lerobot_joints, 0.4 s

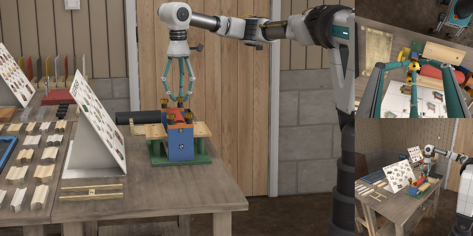R joints 66 72 -50 98 -97 105 129, 480 -408 164, 0 0 -100, 30 96 0, 23, tips 0 -17 199, 16 9 199, -15 9 199. Torso joints 329. Base. Camera 755 1594 588, -13 -96 -24, -99 14 -2
{"j1.pos": 65.9, "j2.pos": 72.2, "j3.pos": -50.0, "j4.pos": 97.8, "j5.pos": -96.7, "j6.pos": 105.0, "j7.pos": 129.0, "grip.pos": 13, "thumb_x.pos": 0.0, "thumb_y.pos": -16.9, "thumb_z.pos": 199.2, "index_x.pos": 16.3, "index_y.pos": 9.1, "index_z.pos": 199.4, "middle_x.pos": -14.9, "middle_y.pos": 9.2, "middle_z.pos": 199.2, "t1.pos": 328.9, "forward.pos": 0.0, "left.pos": 0.0, "turn_left.pos": 0.0}

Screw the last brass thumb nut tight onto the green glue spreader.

{"j1.pos": 65.0, "j2.pos": 72.0, "j3.pos": -48.8, "j4.pos": 97.9, "j5.pos": -96.8, "j6.pos": 105.5, "j7.pos": 158.6, "grip.pos": 14, "thumb_x.pos": 0.0, "thumb_y.pos": -18.4, "thumb_z.pos": 199.2, "index_x.pos": 17.5, "index_y.pos": 9.4, "index_z.pos": 199.4, "middle_x.pos": -15.9, "middle_y.pos": 9.8, "middle_z.pos": 199.2, "t1.pos": 329.0, "forward.pos": 0.0, "left.pos": -0.1, "turn_left.pos": 0.0}
